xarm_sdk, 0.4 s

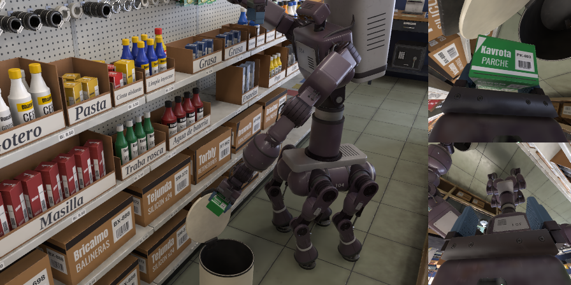R 460 12 1310, 0 0 -100, 0 -100 0, 94. L 696 334 599, 58 -5 -81, -69 50 -52, 70. Camera 1092 1768 1594, -23 -87 -43, -97 25 1
right.set_servo_cartesian([459.7, 11.7, 1309.9, -179.9, -0.1, 0.0])
right.set_gripper_position(850)
left.set_servo_cartesian([696.5, 333.6, 598.7, -147.2, 15.2, -116.5])
left.set_gripper_position(632)

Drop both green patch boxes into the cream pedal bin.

right.set_servo_cartesian([459.4, 11.7, 1310.0, -179.9, -0.1, 0.0])
left.set_servo_cartesian([679.0, 374.5, 526.1, -152.2, 29.0, -122.9])
left.set_gripper_position(543)
